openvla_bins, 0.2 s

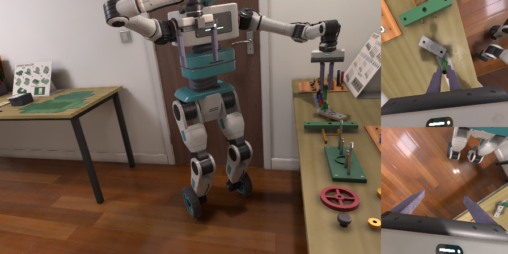R 39 -261 1094, 13 91 39, 90 -27 34, 128. L 619 -182 1264, 13 91 39, -86 -9 50, 19. Base. Camera 1264, -13 -91 -39

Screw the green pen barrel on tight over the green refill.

128 128 128 128 128 128 255 128 128 128 128 127 128 20 128 128 128
